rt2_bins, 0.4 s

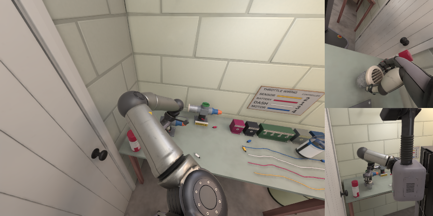R 308 -405 79, 1 0 -100, 39 92 1, 50, tips 13 7 105, 18 70 105, 3 70 105, -11 64 102. Base. Head -57 41. Camera 95 -71 642, 41 -63 -66, -84 -54 0

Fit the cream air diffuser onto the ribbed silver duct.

0 128 128 131 128 128 128 134 126 97 136 129 147 132 127 139 130 128 131 128 128 128 128 128 128
